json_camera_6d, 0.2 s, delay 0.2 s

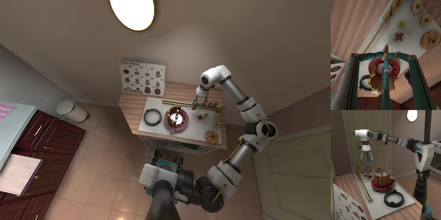R 239 -50 853, 1 43 90, -1 90 -43, 6, tips 0 -15 199, 5 4 197, -5 5 197. Base. Camera 945, 0 -45 -90
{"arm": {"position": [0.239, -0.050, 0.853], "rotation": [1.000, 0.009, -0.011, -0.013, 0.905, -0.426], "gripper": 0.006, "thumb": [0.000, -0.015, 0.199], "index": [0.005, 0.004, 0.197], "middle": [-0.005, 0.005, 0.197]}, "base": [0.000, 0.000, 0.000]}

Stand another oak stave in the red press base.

{"arm": {"position": [0.158, 0.027, 0.818], "rotation": [0.991, -0.122, 0.062, 0.137, 0.895, -0.425], "gripper": 0.002, "thumb": [0.000, 0.004, 0.192], "index": [0.002, -0.010, 0.194], "middle": [-0.002, -0.009, 0.194]}, "base": [0.000, 0.000, 0.000]}
